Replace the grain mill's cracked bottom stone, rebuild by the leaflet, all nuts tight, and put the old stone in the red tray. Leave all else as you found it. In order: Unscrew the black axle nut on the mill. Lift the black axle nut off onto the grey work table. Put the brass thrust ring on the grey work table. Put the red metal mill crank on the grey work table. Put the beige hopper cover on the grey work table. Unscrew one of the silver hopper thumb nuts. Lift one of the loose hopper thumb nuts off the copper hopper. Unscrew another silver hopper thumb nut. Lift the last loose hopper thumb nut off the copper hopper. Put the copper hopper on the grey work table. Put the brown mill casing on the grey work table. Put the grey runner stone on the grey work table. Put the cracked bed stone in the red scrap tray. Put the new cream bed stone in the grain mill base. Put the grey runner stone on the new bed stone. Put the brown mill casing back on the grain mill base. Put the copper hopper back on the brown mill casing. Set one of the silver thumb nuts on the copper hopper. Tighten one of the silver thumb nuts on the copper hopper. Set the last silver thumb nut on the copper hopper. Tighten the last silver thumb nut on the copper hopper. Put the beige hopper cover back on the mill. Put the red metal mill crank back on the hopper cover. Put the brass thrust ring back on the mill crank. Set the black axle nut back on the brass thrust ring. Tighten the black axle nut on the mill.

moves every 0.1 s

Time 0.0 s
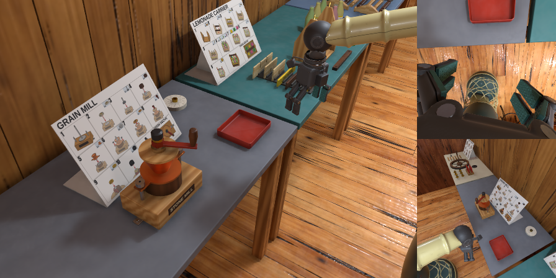C539 R578668497500600500581500559112e687580455

hold
R500498500
R500494500e500494500
R500487500e500486500
R500481499e500480500
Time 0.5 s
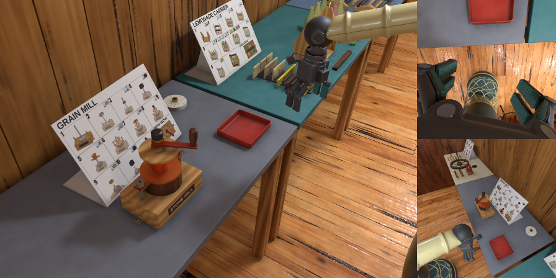C539 R578664497500600500581500559112e687577455

R500477499e500479500
R500474500e501479499
R500475500e501479499
R500478500e500479500
R500480500e500479500
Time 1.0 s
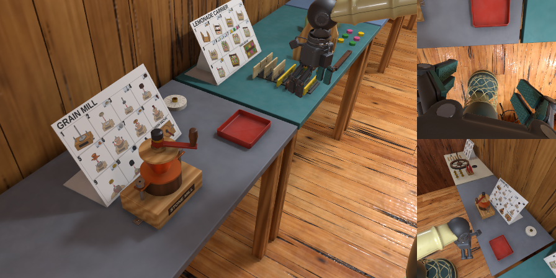C539 R578651497500600500581499559112e687566455

R500480500e500479500
R500479500e500479500
R500479500e500479500
R500480500e500479500
R500479499e500479500
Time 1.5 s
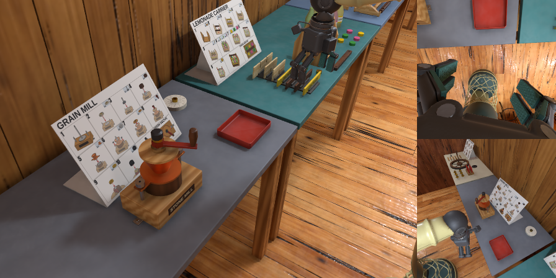C539 R578640497500600500581500559112e687554455

R500479499e500479500
R500479500e500479500
R500479500e500479500
R500481500e500479500
R500485500e499480501
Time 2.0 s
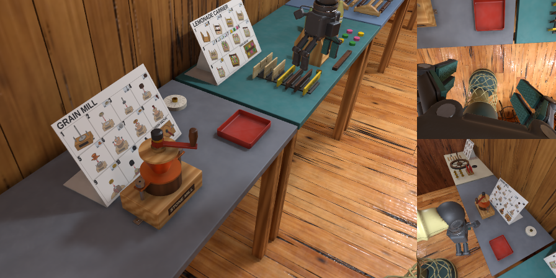C539 R578628497500600501581500559112e687543455

R500491500e499487501
hold
hold
hold
hold
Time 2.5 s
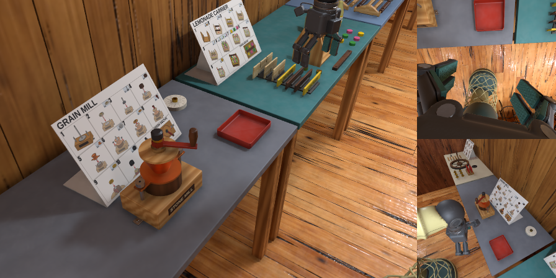C539 R578627497500600500581500559112e687540456

hold
B500500501
B499500506
B498500515
B497500524
R499500498 B497500533
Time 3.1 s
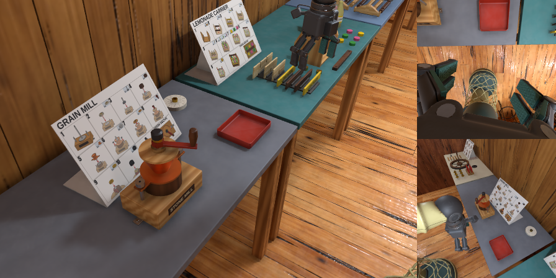C539 R574627491500600500578500562112e684540455

B496500541
R499500499 B495500548
B494500555
B493500562
R499500499 B492500568
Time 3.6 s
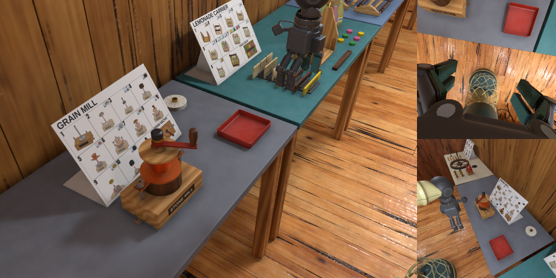C539 R558627464500600500565500576112e674540449

B492499572
B491499576
B491499578
B491499581
B491499582
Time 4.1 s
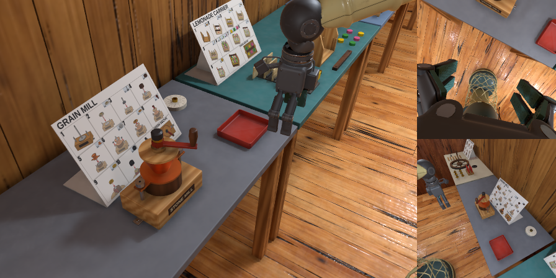C539 R545627419500600501541499591112e660540438

B491499581
B491499580
B491499579
B491499576
B492500571
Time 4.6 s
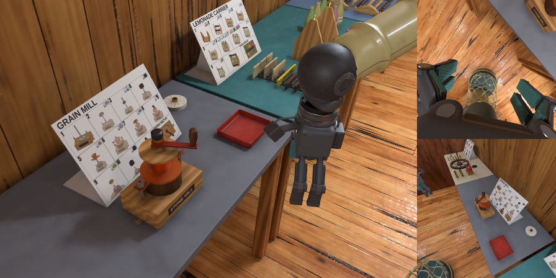C539 R546627369500600501512499599112e650540422

B493500567
B493500562
B493500556
B494500548
B496500541
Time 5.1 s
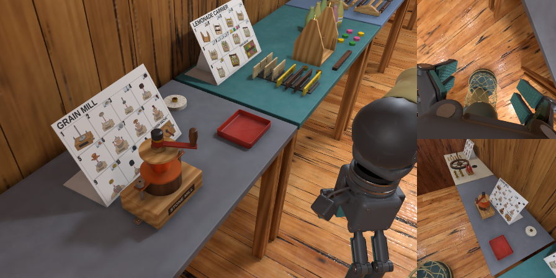C539 R557627334500600501489499599112e646540409

R500500502 B497500533
B497500524
R500499501 B498500515
R500499501 B500500507
B504500502
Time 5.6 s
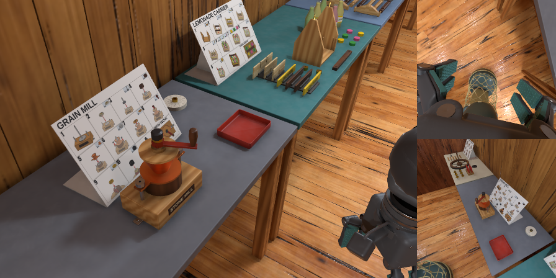C539 R562627323499600501481499598112e645540404

B513500500
B523500499
B532500499
B541500499
R499500500 B549500500
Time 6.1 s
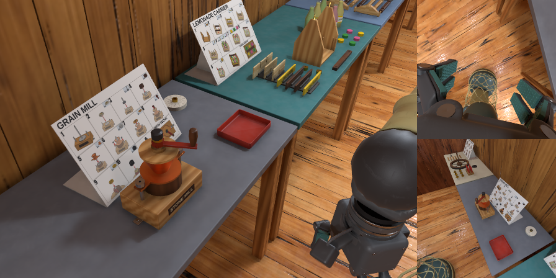C539 R551627321499600500481499598112e631540402

B556500500
B562500500
B566500500
B568500500
B568500500
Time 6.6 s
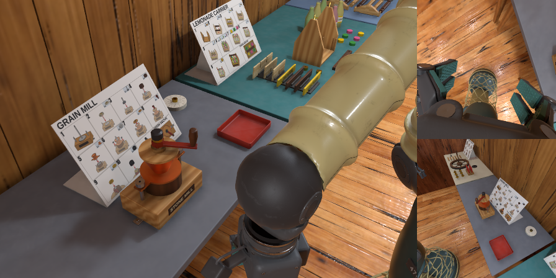C539 R515627314500600500481500598112e598540395

B567500500
B565500500
B561500500
B556500500
B549500500
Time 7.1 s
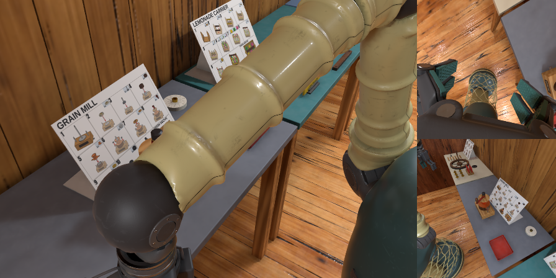C539 R481627307500600500481500598112e565540389

B540500500
B531500501
B522500501
B512500500
B503500496
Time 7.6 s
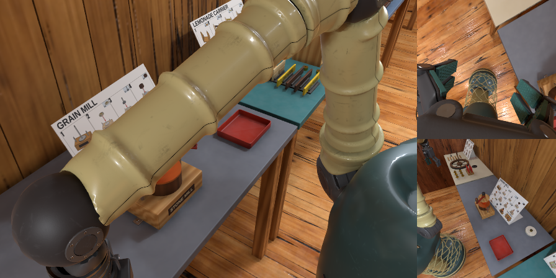C539 R466627304500600501481499598112e550540386

B495500487
B488500473
R501499502 B482501459
B478501446
R501499502 B475501438
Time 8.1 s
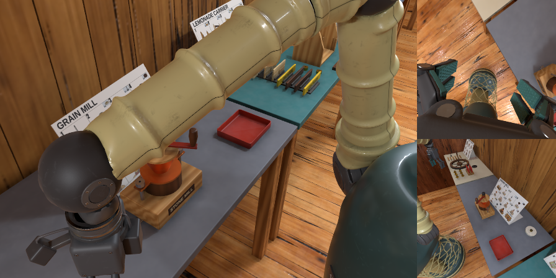C539 R467627324500600501493499600112e560540394

B472502431
B470502427
R501499501 B470502429
B472502432
B474501438
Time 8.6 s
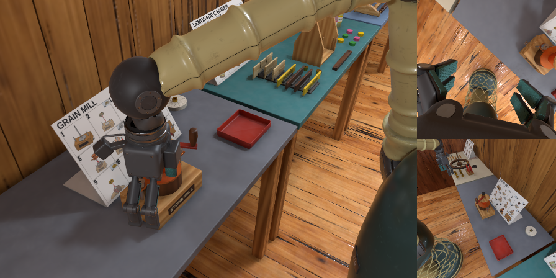C539 R478627365500600500520500598112e586540409

B478501447
R500500498 B483501457
B488500471
R498501498 B494500486
R498501497
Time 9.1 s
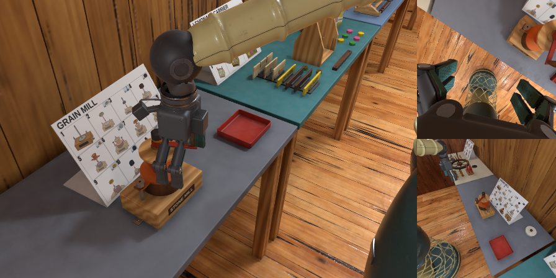C539 R488627384500600500533500594112e600540413

hold
hold
hold
R496496512500513500460e497501511
R491494525500527500460e497501509
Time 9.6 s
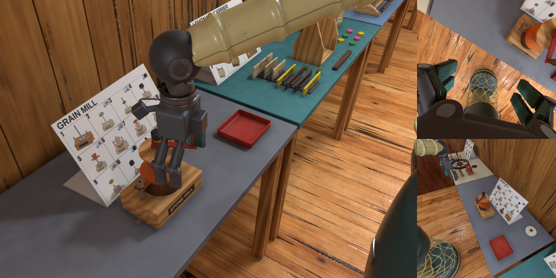C539 R487626386500600501540499592112e600540414

R487498538500536500460e496501498
R486504542500541500460e492503503
R485509542500543500472e489505503
R484512545500543500500e487506493
R485512544500543500500e486506488
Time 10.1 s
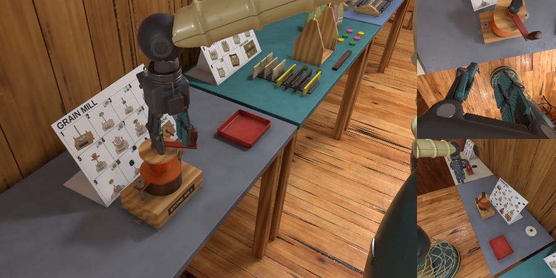C539 R479629409500600500592500539048e595542414

R486513541501543500500e484506501
R486515542501543500500e482508503
R485517545501543500500e480510495
R486517542501543500500e479511496
R486517539501543500500e479511506
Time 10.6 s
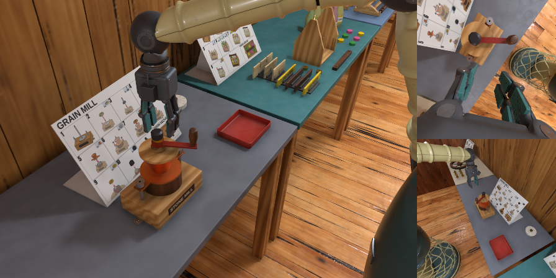C539 R471637432501600500591499459048e585547414

R486520540501543500500e477513504
R487522540500542500500
R490521529501535501500
R494519518501526501500e486509497
R498511508501515500500e493505503
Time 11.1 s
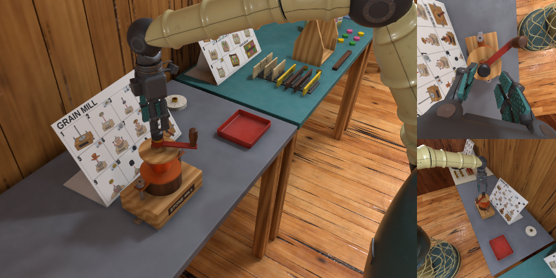C539 R465648449500600499543499410048e573553415

Re498501502
R500500500
hold
hold
hold
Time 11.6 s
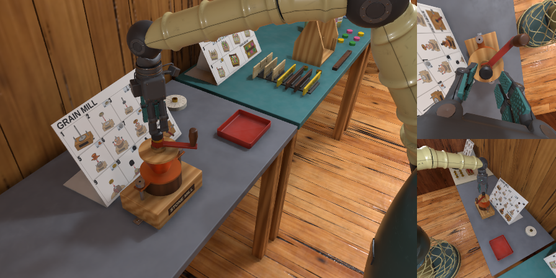C539 R464649450500600500539500408048e573554415

hold
hold
R501500500
hold
hold
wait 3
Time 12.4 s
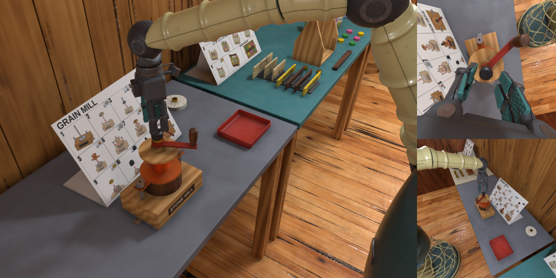C539 R465649450500600500540500408048e573554415

hold
R500511499
R499522499
R499523500
R500516500
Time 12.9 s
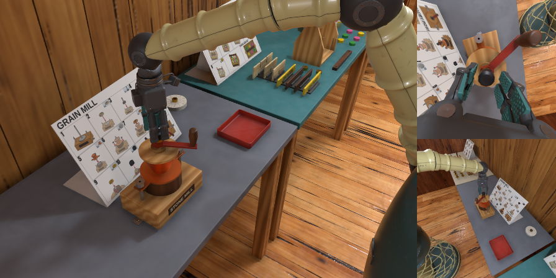C539 R464657450501600500540500408048e570555415

R501507500500499501500
hold
R500500500500500500500
hold
R500500499500500500460
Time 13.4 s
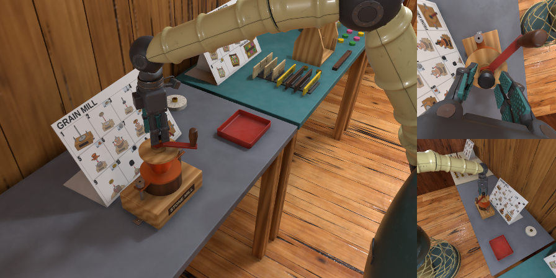C539 R464658450500600500540500408048e570556416

R500499499500500500460
R500499500500500500460
R500500499500500500467
R500500499500496500500
R500500499500477500500
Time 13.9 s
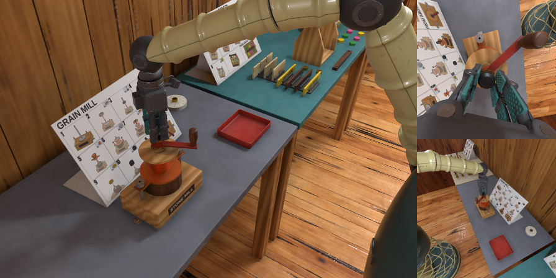C539 R464658450500600500546500411031e570555416

R500500499500456500500
R500500499499445500500e510496546
R500500500499443500500
R500500500499443500500
R500500499499444500500e507503549
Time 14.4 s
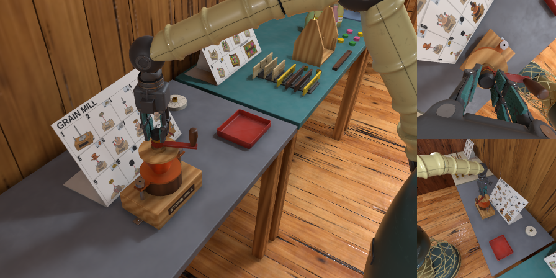C539 R465658450500600501600500493031e574554436

R500500499498445500500
R500500500498444500500
R500500500499444500500
R499500500499445500500e502514544
R499500500499445500500
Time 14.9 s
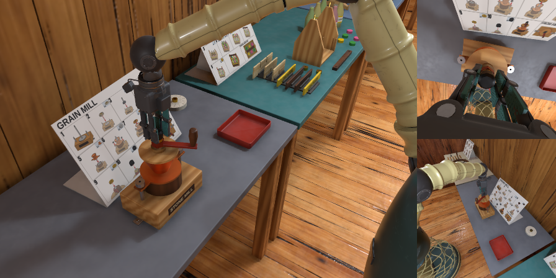C539 R465658450500600501556500583030e577558460

R499500500499444500500
R499500500499444500500e500520539
R499500500499445500500
R499500500499445500500e498523534
R499500500500444500500
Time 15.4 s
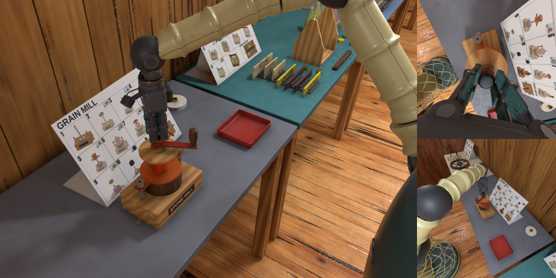C539 R465658450500600500455500589030e577568479

R499500500499444500500e497523530
R499500500499445500500
R499500500500445500500e496523525
R499500500500445500500
R500500500499445500500
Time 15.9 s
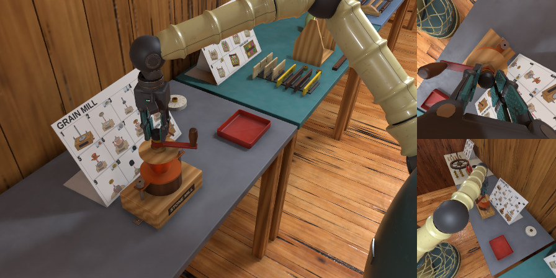C539 R465658450500600501400500506030e576580493

R500500500499444500500e496523520
R500500500499445500500
R500500500499448500500
R500500500500459500500e496516511
R500501500500471500500
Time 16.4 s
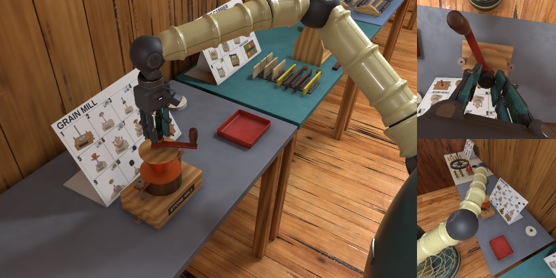C539 R465657450500600500434500425030e574590501

R500501500499484500500
hold
hold
R500501500500523500514
R500501500500545500500e503485490
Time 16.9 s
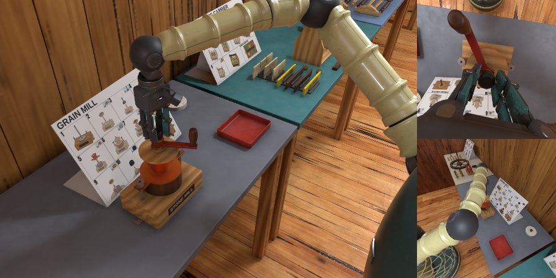C539 R464658450500600500424500435041e574590501

R500500500500554500500
R500499499500555500500e504481485
R500499499500556500500
R500499499500556500500
R500499499500556500500e504479480
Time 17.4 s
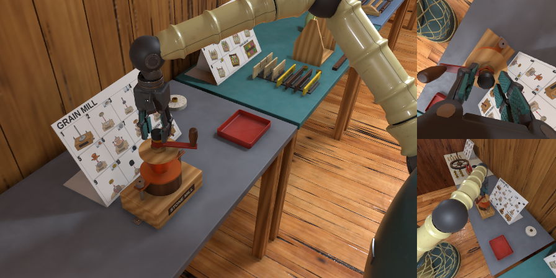C539 R464658450500600500403500523045e576579492

R501499499500555500500
R500500499500555500500
R500499499500555499500e502480474
R500499499500555499500
R500499500500556500500e501480471
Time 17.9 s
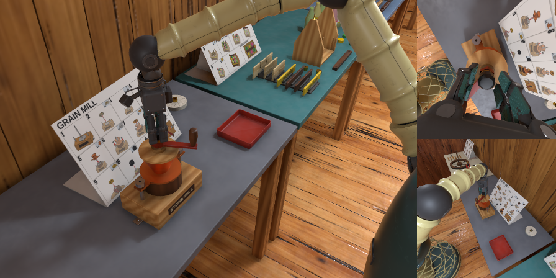C539 R464658450500600499482501598045e577568478

R500499500501556500500
R501499499501555500500
R500499498500555500500e499484465
R500500499500556499500
R500500501500555499500
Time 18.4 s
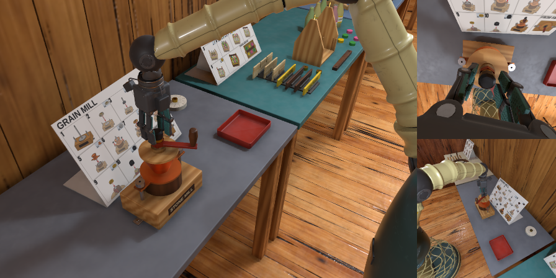C539 R465658450500600500577500564045e577559459

R500500500500555500500e497489461
R500499499501555500500
R501499499501555499500
R500499499500556500500e494495458
R500500499500556500500
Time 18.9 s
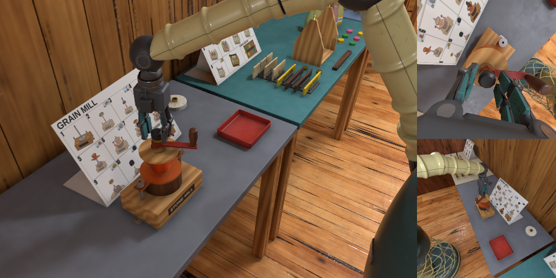C539 R464658450500600499593500464045e574554436

R501500500500555500500
R500500500501553499500e491503458
R499499499501543499500
R500500500500529500500
R501500501500515500500
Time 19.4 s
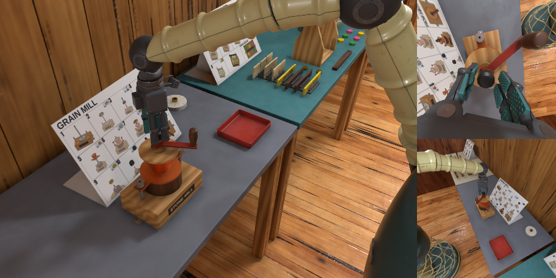C539 R465658450500600500542500409045e570555417

hold
hold
hold
hold
R500500500500500500460
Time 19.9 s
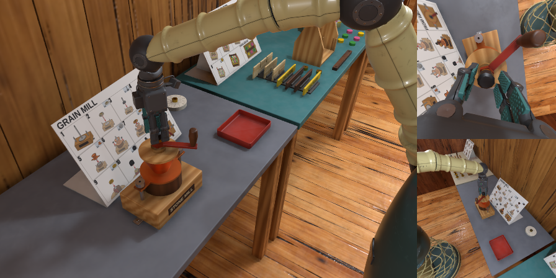C539 R465658450500600500540500408044e570555416

R500500499500500500460
R500500499500500500460
hold
R500500498500497500500
R500500499500479500500
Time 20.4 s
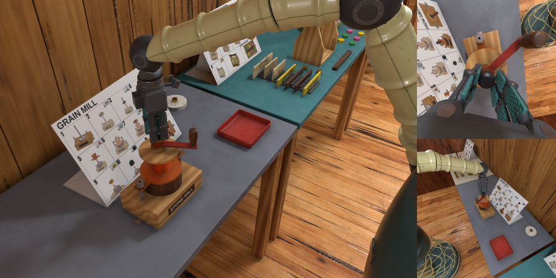C539 R464658450500600500545500411031e570555416

R500500499500457500500
R500500499500446501500e510496543
R500500499499444501500
R500500499499444501500
R500500499499444501500e508502547
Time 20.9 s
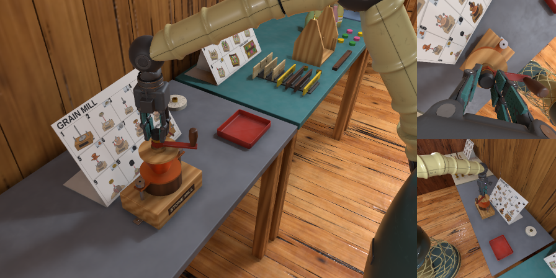C539 R465658450501600501600500490031e574554436

R500500499499445501500
R500500499499444501500e506509547
R499500499499444500500
R499500499498445500500
R499500499498445500500e502515544
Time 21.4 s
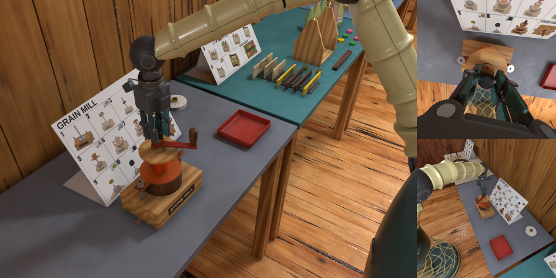C539 R465658450500600501558499582031e577559459

R499500499499444500500
R499500499498444500500e501520541
R499500499498445500500
R499500499499445500500
R499500499499444500500e498524534
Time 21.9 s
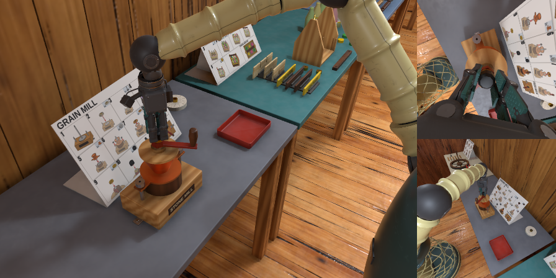C539 R465657450500600501458499591031e577568478

R499500499498444500500
R499500499498444500500
R499500499499444500500e496524526
R499500499499445500500
R499500499499445499500
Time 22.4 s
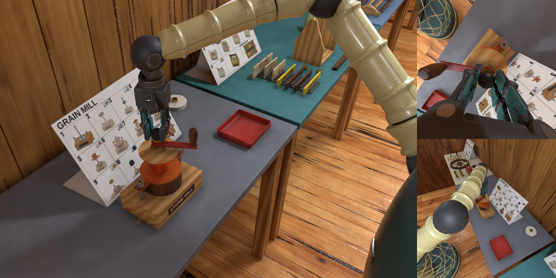C539 R465657450499600501400499508031e576580493

R499500499499444499500e494523519
R499500499499445499500
R500500499500448499500e495521515
R500501499500458500500
R500501500500470499500
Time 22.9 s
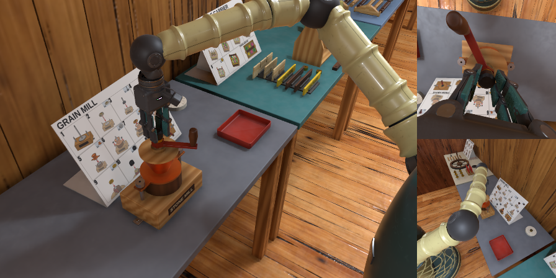C539 R465657450499600500433500426031e574590501

R500501500500483499500
hold
R500501500500499500500
hold
R500501500500501499514
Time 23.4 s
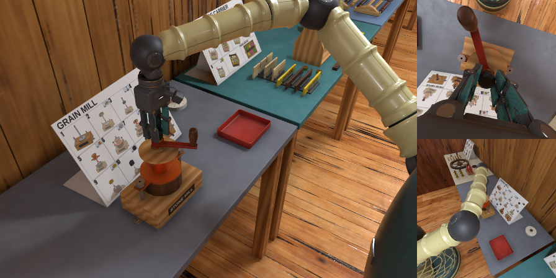C539 R465657450500600500441500419031e573592502

R500501499500518499513
R500500499500540500500e503487491
R500498499500551500500
R501499499500554500500e504482486
R500499499501555500500
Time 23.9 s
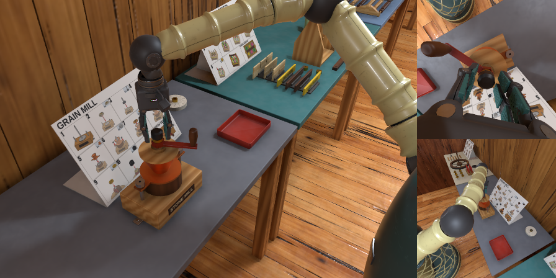C539 R465658450500600500401500487044e575585497

R500500500500556500500e503480482
R500498499500556500500
R500499499500556500500e503479479
R500499499500555500500
R500500500500555499500e502480475
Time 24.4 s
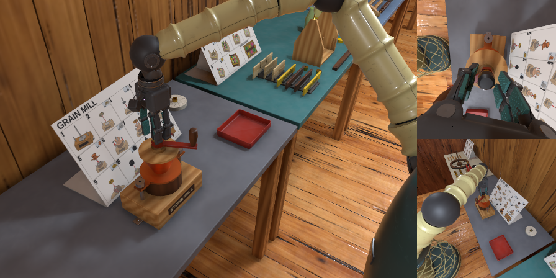C539 R464658450500600499440500580044e577573486

R500499500500556499500
R500499499501556500500e501480471
R500499499501555500500
R501499499500555500500
R500500499500555499500
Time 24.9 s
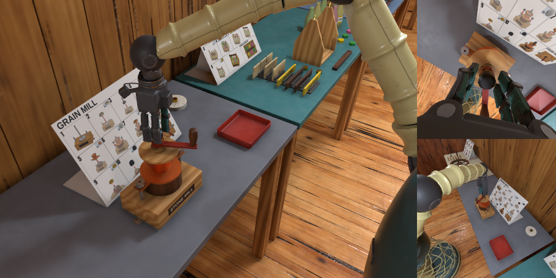C539 R465658450500600500540500592044e577563469

R500499499500555499500e498485463
R500499499500555500500
R501500500501556500500e498487461
R500499500501556500500
R500500499500555500500
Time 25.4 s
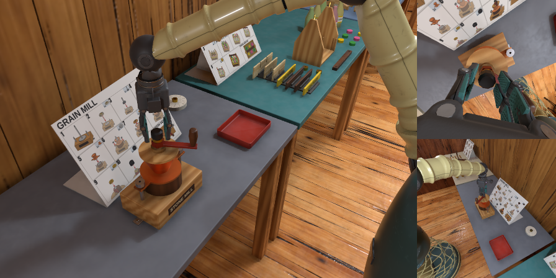C539 R464657450500600500599500510044e576555448

R500500499500555499500
R500499500500555499500e493498457
R500499500501555500500
R500500500501555500500e492502458
R500500499500546500500
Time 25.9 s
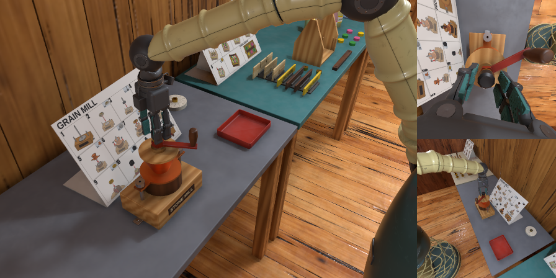C539 R464657450500600500560500420044e572554424

R500500499500532500500
R500500500500517500500
R500500500500506500500
hold
hold
R501499500500500500460
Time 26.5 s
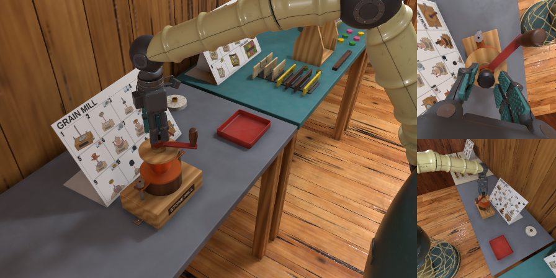C539 R464658450500600500540500408044e571555417

R501499500500500500460
R500499500500500500460
R500500498500500500468
R500500498500499500500
R500500498500483500500
